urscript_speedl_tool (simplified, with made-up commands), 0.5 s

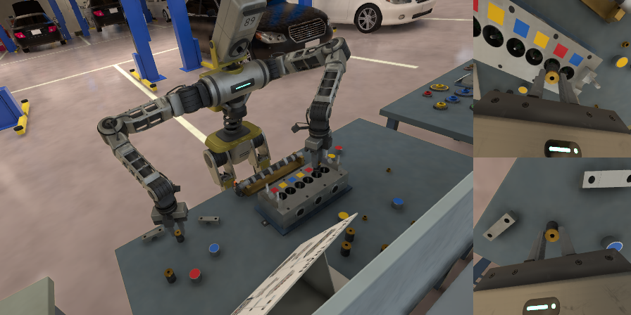R -310 713 593, 0 100 0, 100 0 6, 26. L 223 610 779, 0 100 0, 67 1 74, 26. Base. Camera 758, -8 57 82, 99 14 0

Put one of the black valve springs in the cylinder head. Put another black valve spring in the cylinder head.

right: speedl(in_tool([0.000, 0.000, 0.000, 0.00, 0.00, 0.00]), a=5)
right: rq_move(255)
left: speedl(in_tool([-0.001, -0.001, 0.033, -0.01, 0.01, 0.00]), a=5)
left: rq_move(255)
set_base([0.000, 0.000, 0.000])
